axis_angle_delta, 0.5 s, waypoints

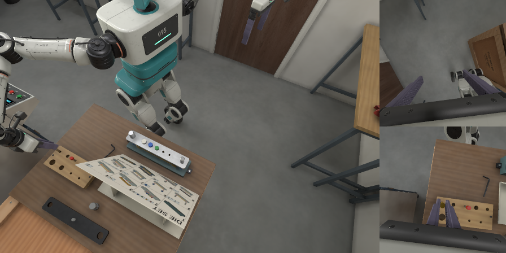R 18 -613 94, -6 27 -96, 98 22 0, 16. L 407 330 345, 0 0 -100, 0 -100 0, 128. Base. Camera 686 -488 910, -28 38 -88, 76 64 4

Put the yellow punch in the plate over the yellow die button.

right position: 4.0 4.9 4.9; rotation: -0.03 0.25 -0.97 8.1; gripper: 0.0
left position: 0.0 0.0 0.1
base: 0.0 0.0 0.0
